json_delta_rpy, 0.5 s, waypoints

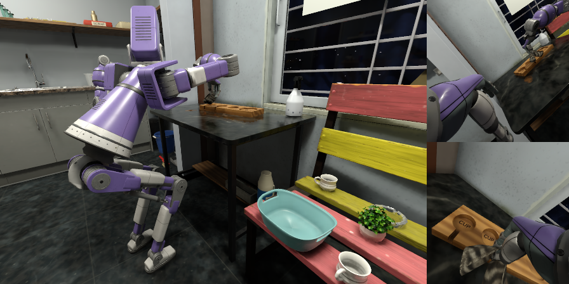R 594 -31 409, 0 0 -100, 98 -18 0, 0, tips 15 38 125, 22 51 126, 4 50 125, -12 47 122. L 318 465 503, 31 -15 -94, -85 40 -34, 88, tips 15 5 125, 21 -98 126, 4 -98 125, -12 -99 122. Base. Camera -414 -884 551, 71 62 -33, 64 -76 -3

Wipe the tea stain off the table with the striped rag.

{"right": {"position": {"x": -14.7, "y": 90.7, "z": -16.4}, "rotation": {"roll": 0.3, "pitch": 0.5, "yaw": 22.1}, "thumb": {"thumb_x": 3.6, "thumb_y": 31.0, "thumb_z": -14.5}, "index": {"index_x": -3.2, "index_y": -20.2, "index_z": -9.4}, "middle": {"middle_x": 1.0, "middle_y": -8.4, "middle_z": -4.7}, "ring": {"ring_x": 0.0, "ring_y": 0.7, "ring_z": 0.0}}, "left": {"position": {"x": 0.0, "y": 0.1, "z": -0.1}, "rotation": {"roll": 0.0, "pitch": 0.0, "yaw": -0.1}, "grip": 0.93, "thumb": {"thumb_x": 0.1, "thumb_y": 0.0, "thumb_z": 0.0}, "middle": {"middle_x": 0.1, "middle_y": -0.8, "middle_z": -0.1}, "ring": {"ring_x": 0.0, "ring_y": -0.1, "ring_z": 0.0}}, "base": {"forward": -0.1, "left": -0.2, "turn_left": 0.0}}
